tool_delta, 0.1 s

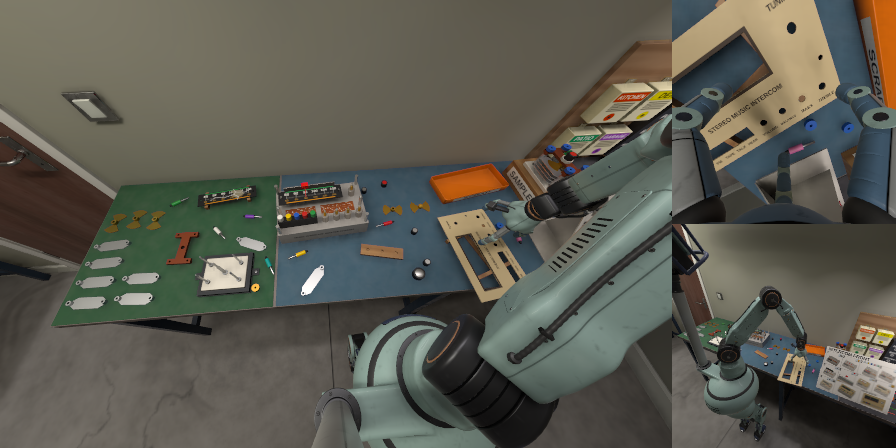R 516 636 351, -2 98 21, 74 -12 66, 125, tips 0 -70 146, 61 35 147, -61 35 147. Base. Head -5 60. Camera 713, 0 87 50, 100 0 0

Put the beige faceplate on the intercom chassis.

R499500503499500500501t500499500i500500500m500500500 E499499
